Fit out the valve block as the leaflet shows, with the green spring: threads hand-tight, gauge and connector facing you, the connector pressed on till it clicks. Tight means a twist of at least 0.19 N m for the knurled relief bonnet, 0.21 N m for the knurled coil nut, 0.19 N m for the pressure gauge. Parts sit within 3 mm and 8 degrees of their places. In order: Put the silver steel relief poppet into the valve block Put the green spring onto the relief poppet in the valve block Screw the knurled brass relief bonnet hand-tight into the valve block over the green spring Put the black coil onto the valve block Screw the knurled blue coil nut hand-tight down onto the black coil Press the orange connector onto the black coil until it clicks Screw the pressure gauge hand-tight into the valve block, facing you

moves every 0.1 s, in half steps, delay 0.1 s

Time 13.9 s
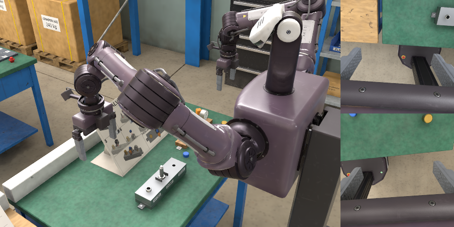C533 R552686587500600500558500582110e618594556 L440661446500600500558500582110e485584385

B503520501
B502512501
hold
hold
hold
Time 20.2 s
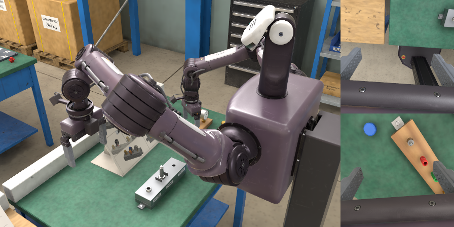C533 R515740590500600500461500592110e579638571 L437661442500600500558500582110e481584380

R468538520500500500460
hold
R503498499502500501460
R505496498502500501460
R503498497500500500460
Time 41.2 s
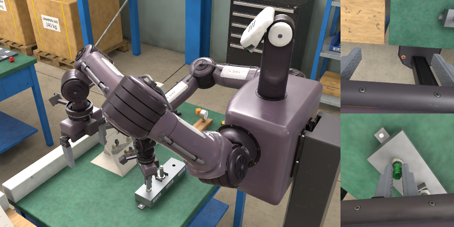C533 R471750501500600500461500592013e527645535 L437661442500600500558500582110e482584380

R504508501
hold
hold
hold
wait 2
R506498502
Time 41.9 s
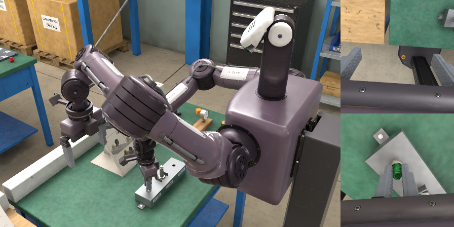C533 R471751501500600500461500592013e527646535 L437661442500600500558500582110e482584380

hold
hold
hold
R506500502501500498515
hold
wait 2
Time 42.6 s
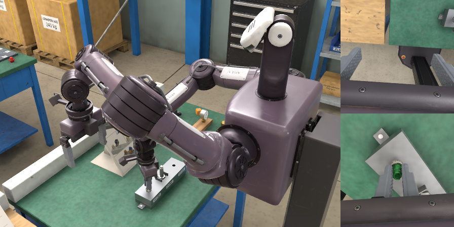C533 R471751501500600500461500592017e527646535 L437661442500600500558500582110e482584380

R504498501
hold
hold
hold
R503470499500498500520
R506440502500492500500
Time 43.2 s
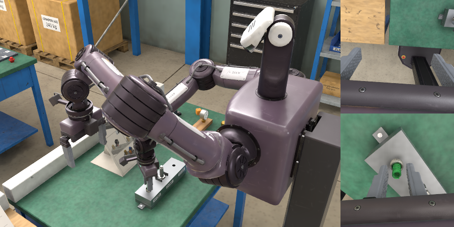C533 R471751502501600500461500592028e527645536 L437661442500600500558500582110e482584380

R516424519499476502500e516444526 Le498500506
R530426538500458500500
R547452560500450500500
R561486578500450500500
R569506587500450500500e561474559
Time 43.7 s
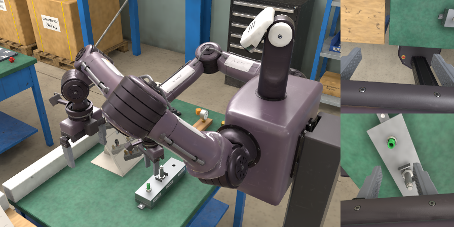C533 R479735512500600500433500574048e537631549 L437661442500600500558500582110e482584380

R567510587498450499500
R567512585498450499500
R568512583500450500500
R568512583500450500500
R566512584500450500500e571512539
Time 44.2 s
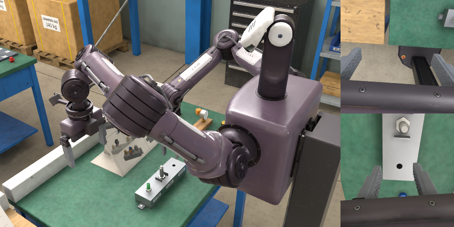C533 R497738536500600500406500534048e556627562 L437661442500600500558500582110e482584380

R565512586502450501500e583534541
R569514586500450500500e585532536
R567514585500450500500e578528525
R566514584502450501500e577528518
R566512582501450498500e568522512
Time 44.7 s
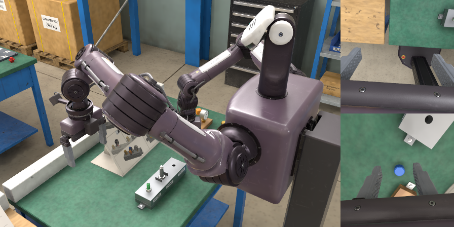C533 R515742560500600500401500487048e581634571 L437661442500600500558500582110e482585380

R566510584500450500500e564514506
R567514585500448500500e557512503
R566512584502448501500e554518500
R564510583502450501500e546514499
R566514582500450500500e535512499
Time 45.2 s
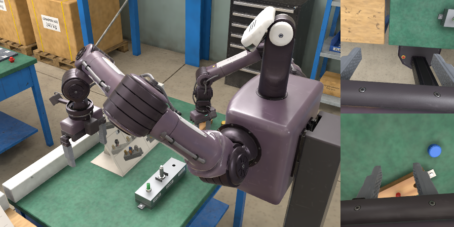C533 R534746584500600500419500442048e598638571 L437661442500600500558500582110e482585380

R564512583500450500500e525512497
R564512583500450500500
R564510582500448500500
R563510581502450501500e504514501
R560510576502456501500
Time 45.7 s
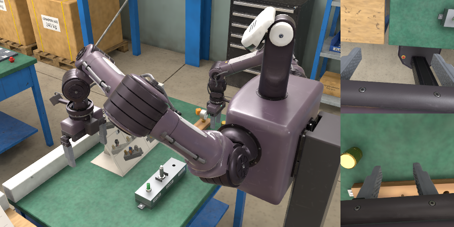C533 R550749605500600499451499413048e603640571 L437661442500600500558500582110e482584380

R554508564500464500500
R537504547502480501500e488514504
R523502529e490512503
R513500511e491506501
R504498501e493504502
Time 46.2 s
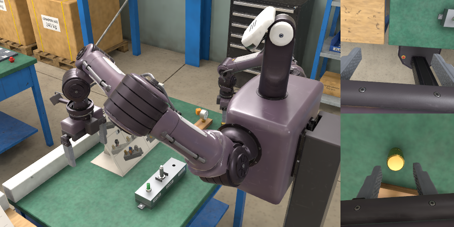C533 R563752622499600500475500403048e603644571 L437661442500600500558500582110e482584380

hold
hold
hold
hold
R500498496
R498498493
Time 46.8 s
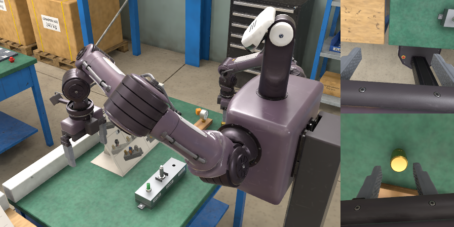C533 R563752622500600500475500403048e603644571 L437661442500600500558500582110e482584380

R498496493
hold
hold
R501498498
R501504498
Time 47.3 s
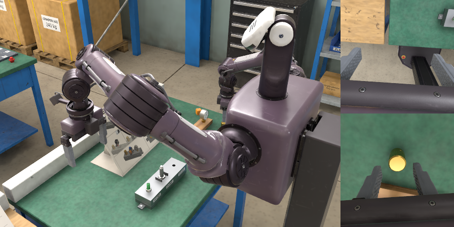C533 R562752622500600500475500403048e603644571 L437661442500600500558500582110e482584380

R501514498
R501526498500498500500
R499538497
R501542498
R501532498
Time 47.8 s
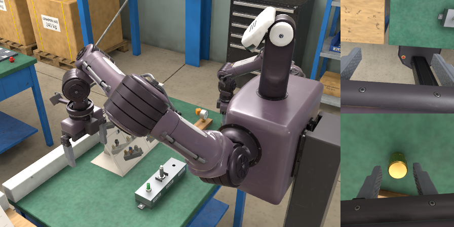C533 R562759622500600500476500403048e600647571 L437661442500600500558500582110e482584380

R501518498
R500506496
hold
hold
R501498498500500500474
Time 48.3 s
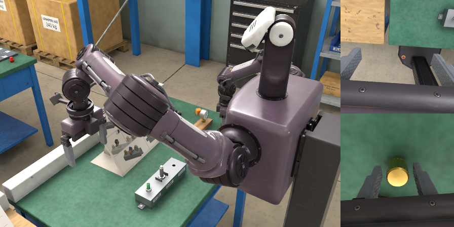C533 R562763622500600500476500403048e598649571 L437661442500600500558500582110e482584380

hold
hold
hold
hold
hold
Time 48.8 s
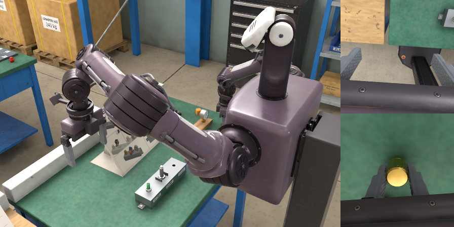C533 R562764622500600500476500403032e597649571 L437661442500600500558500582110e482584380

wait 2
R501470496
R496444490501498498500
R474440464500484500500
R455448435500470500500
R443460421500462500500
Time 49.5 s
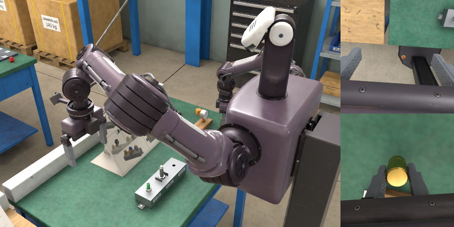C533 R559754617500600500484500401032e604643571 L437661442500600500558500582110e482584380

R440470418500460500500
R438476417500460500500
R438478417500462500500
R441478416498462499500e468486505
R441478416498460499500
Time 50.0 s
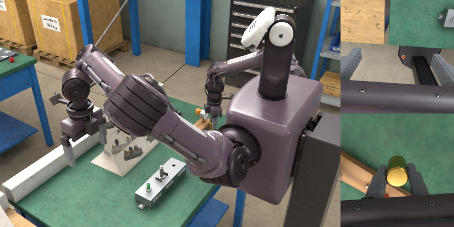C533 R543747597500600501518501402032e603641571 L437661442500600500558500582110e482584380

R439478415500460500500
R441478416500460500500
R440476418499460502500
R440478418500462500500
R441478416500462500500e431486496
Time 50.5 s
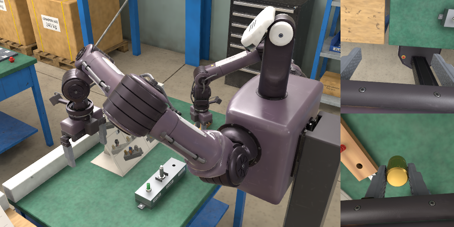C533 R524741571500600500557500418032e589638572 L437661442500600500558500582110e482584380

R441478416500460500500
R440478418500460500500
R440478418497462501500
R442478419498462499500
R443478417500460500500
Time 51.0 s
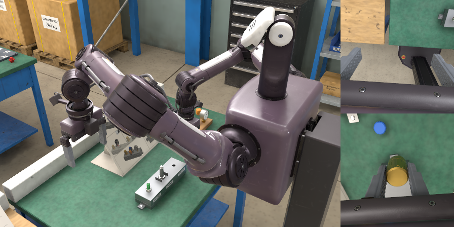C533 R507736549500600500584500445032e569635568 L437661442500600500558500582110e482584380

R440478418499460502500
R442478419499460502500
R442476419500462500500e418484452
R442478419500462500500
R442478419499460502500
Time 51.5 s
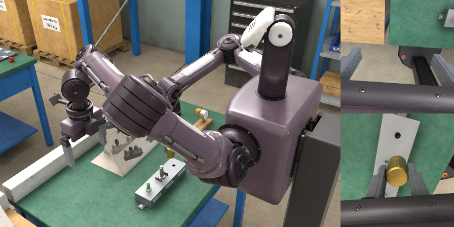C533 R490730526500600500598500481032e547631557 L437661442500600500558500582110e482584380

R442480419499460502500
R442488419500462500500
R445502422500462500500
R460530443499466502500
R477552467499472502500
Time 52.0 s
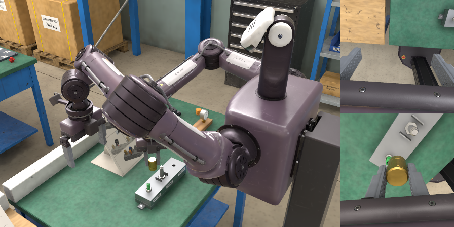C533 R473729504500600500598500519032e530632540 L436661442500600500558500582110e482584380

R493550486499484502500
R503536499
R504516501
R504502501
hold
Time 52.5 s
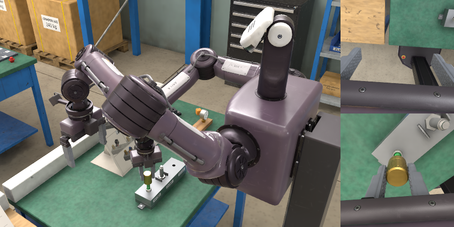C533 R471739501500600500596500528032e528637537 L437661442500600500558500582110e482584380

hold
hold
hold
hold
R505498504
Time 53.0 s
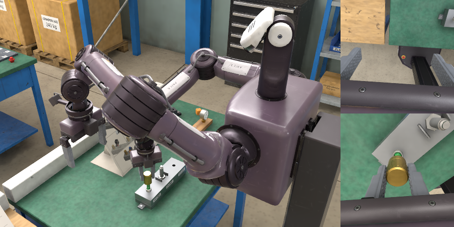C533 R471739501500600500596500528032e528637537 L437661442500600500558500582110e482584380

hold
hold
R504496500
hold
R504498501
R504500501
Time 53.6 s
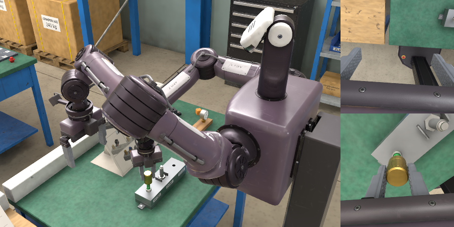C533 R471740501500600500596500528032e528637537 L437661442500600500558500582110e482584380

R504502501
R504502501
hold
hold
R503504499
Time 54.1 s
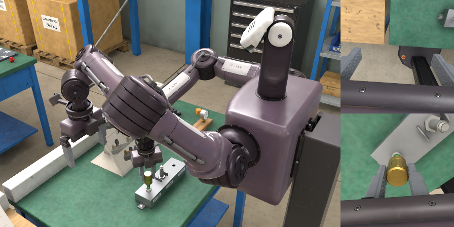C533 R471740502500600500596500528032e528637537 L437661442500600500558500582110e482584380

R501514498
R500528500
R502536501
R504528500
R504514501
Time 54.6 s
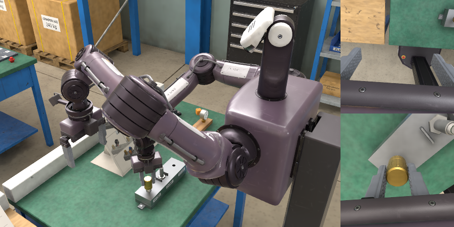C533 R471748501500600500596500528032e527642536 L436661442500600500558500582110e482584380

R504508501
R504508500
hold
R504502501
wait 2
R502502501500544500500
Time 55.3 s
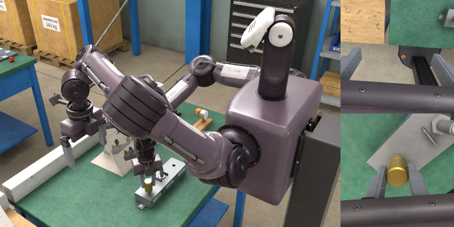C533 R471750501500600500596500528032e526643535 L437661442500600500558500582110e482584380

R502500501500588500500
R502500501500602500500
R502500501500604500500
R502500501500604500500
R502500501500604500500
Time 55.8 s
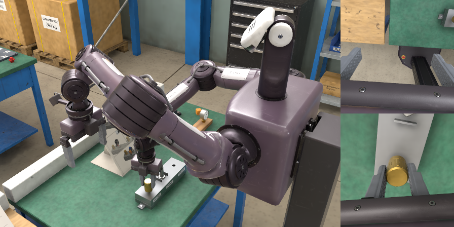C533 R471750501500600500586500449032e529651537 L437661442500600500558500582110e482584380

R502500501500604500500
R502500501500604500500
R502500501500604500500
R502500501500604500500e500508496
R502500501500604500500e494498493
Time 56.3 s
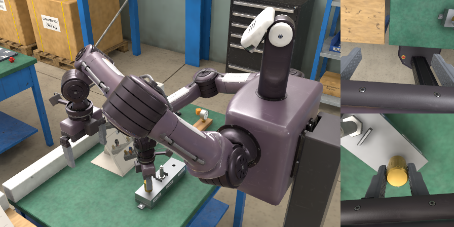C533 R471750501500600500513500401032e530657538 L437661442500600500558500582110e482584380

R502500501500602500500e499500497
R502500501500602500500e496504494
R502500501500604500500e498504495
R502500501500604500500e494500493
R502500501500602500500e497500497
